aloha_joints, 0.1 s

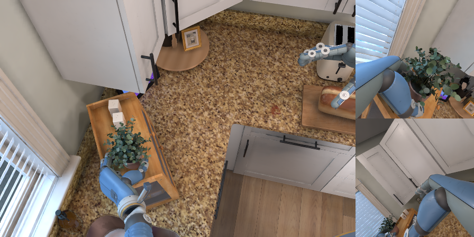R joints 127 70 60 132 24 10 -27, 591 -100 612, 9 96 -25, 99 -5 15, 154, tips 26 -17 196, 37 167 199, 7 168 200, -22 168 194. L joints 150 58 -6 107 -34 20 42, 760 548 349, 60 -59 -55, -71 -71 0, 71, tips 27 -23 198, 42 -120 200, 11 -119 199, -19 -69 90. Torso joints 487. Camera 194 585 1542, 46 -20 -87, -47 -88 -5
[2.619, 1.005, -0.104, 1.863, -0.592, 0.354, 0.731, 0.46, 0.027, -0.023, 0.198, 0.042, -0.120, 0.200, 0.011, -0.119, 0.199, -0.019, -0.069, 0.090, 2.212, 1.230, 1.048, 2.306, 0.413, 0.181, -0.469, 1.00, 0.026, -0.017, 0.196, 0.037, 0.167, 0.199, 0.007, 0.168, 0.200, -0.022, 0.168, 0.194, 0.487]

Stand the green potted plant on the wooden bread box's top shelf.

[2.617, 1.004, -0.104, 1.863, -0.592, 0.353, 0.732, 0.39, 0.027, -0.027, 0.198, 0.042, -0.118, 0.200, 0.011, -0.116, 0.199, -0.019, -0.069, 0.090, 2.211, 1.229, 1.050, 2.305, 0.412, 0.181, -0.468, 1.00, 0.026, -0.017, 0.196, 0.037, 0.167, 0.199, 0.007, 0.168, 0.200, -0.022, 0.168, 0.194, 0.487]
